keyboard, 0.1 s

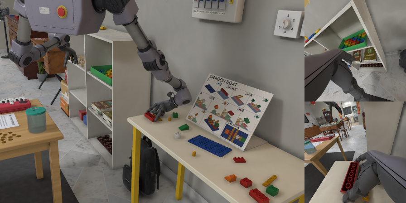R 30 631 1473, -61 71 -35, -44 7 90, 65, tips 15 -8 124, 25 101 125, 5 44 70, -11 40 62, -27 38 55. L -526 428 1824, 0 100 0, -39 0 -92, 96, tips 15 12 123, 26 -105 124, 5 -106 125, -16 -106 122, -40 -102 103. Base. Camera 647, 2 34 94, 100 -5 0

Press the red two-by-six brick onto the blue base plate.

R> w1 thumb 0 -1 0 index 0 1 0
